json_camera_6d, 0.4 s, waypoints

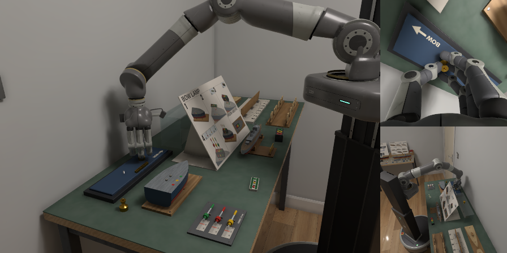R -184 94 1123, 3 96 28, 15 27 -95, 6, tips 0 -14 175, 30 0 174, 0 16 179, -30 0 174. Base. Camera 1334, -2 -94 -35
{"arm": {"position": [-0.184, 0.094, 1.123], "rotation": [0.987, -0.076, 0.138, 0.154, 0.274, -0.949], "gripper": 0.006, "thumb": [0.000, -0.014, 0.175], "index": [0.030, 0.000, 0.174], "middle": [0.000, 0.016, 0.179], "ring": [-0.030, 0.000, 0.174]}, "base": [0.000, 0.000, 0.000]}

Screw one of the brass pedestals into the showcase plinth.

{"arm": {"position": [-0.183, 0.095, 1.121], "rotation": [0.775, 0.202, -0.599, -0.631, 0.225, -0.742], "gripper": 0.000, "thumb": [0.000, 0.004, 0.167], "index": [0.030, 0.001, 0.173], "middle": [0.000, 0.000, 0.173], "ring": [-0.030, 0.001, 0.173]}, "base": [0.000, 0.000, 0.000]}
